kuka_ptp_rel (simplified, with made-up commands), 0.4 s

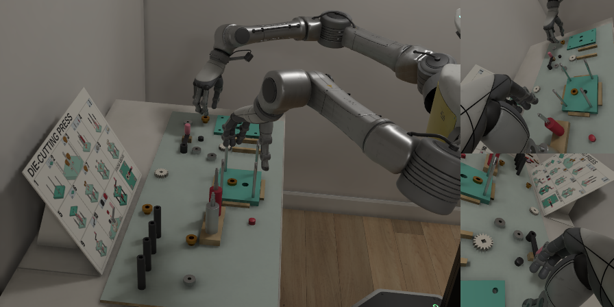R joints 77 64 -70 78 114 -58 -34, 749 -308 88, -1 1 -100, 52 85 0, 38, tips 14 24 134, 26 78 135, 7 78 135, -11 44 71. L joints 99 83 -77 120 108 -55 9, 590 223 255, 0 0 -100, -64 76 0, 104, tips 9 10 133, 25 -112 135, 6 -113 135, -11 -113 131. Torso joints 589. Base. Camera 561 1412 958, 6 -86 -51, -99 -10 5

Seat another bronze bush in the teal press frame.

R: PTP_REL {A1 -2.19, A2 -2.12, A3 3.28, A4 -10.18, A5 2.18, A6 -4.68, A7 -10.18}
L: PTP_REL {A1 0.00, A2 0.09, A3 0.02, A4 0.09, A5 0.01, A6 0.02, A7 0.01}
